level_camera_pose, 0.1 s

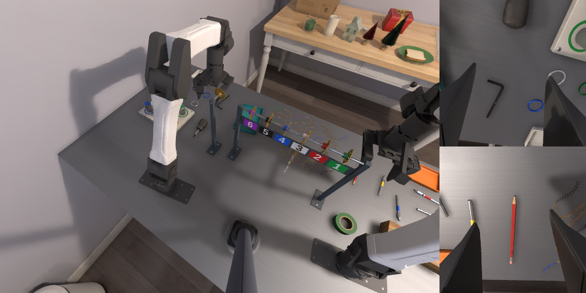R 458 511 238, 1 100 -5, -92 3 39, 75. L -48 524 560, -8 100 -4, -88 -5 47, 75. Camera 1482, 0 84 55, 100 0 0
R615628310501600495408503539075 L488631390492600496412495547075

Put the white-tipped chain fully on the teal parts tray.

L488631390493600497412495548075
